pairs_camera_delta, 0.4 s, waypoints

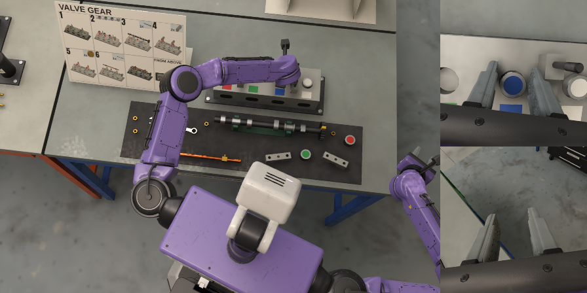R 637 31 1393, 55 -41 73, 75 63 -21, 39. L 208 -239 1498, 9 -8 99, 97 22 -7, 42. Base. Camera 1448, 0 -31 -95

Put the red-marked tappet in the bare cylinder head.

R: position x=+0 y=+0 z=+0 | L: position x=+23 y=+26 z=-132 rotation rx=+3.5 ry=+2.9 rz=+3.2 grip=-3 | base forward=+0 left=+0 turn_left=+0.0
